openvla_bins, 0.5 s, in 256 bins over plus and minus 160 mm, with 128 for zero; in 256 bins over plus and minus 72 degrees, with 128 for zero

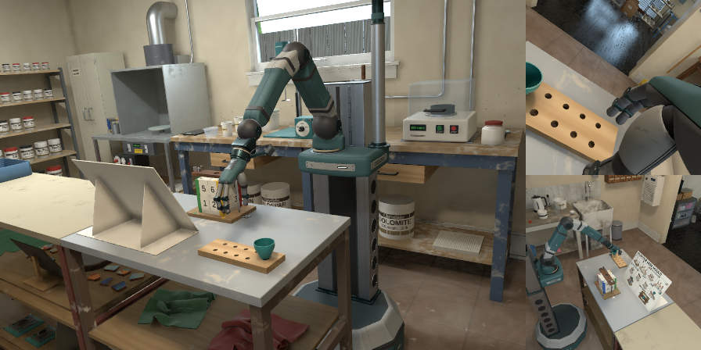R -82 90 1220, 13 97 19, -68 23 -69, 64, tips 15 7 125, 24 86 125, 6 86 125. Base. Camera 1346, -8 -96 -26

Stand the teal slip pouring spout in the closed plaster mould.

174 163 57 132 100 126 195 128 125 128 128 130 128 128 130 128 128 128 128
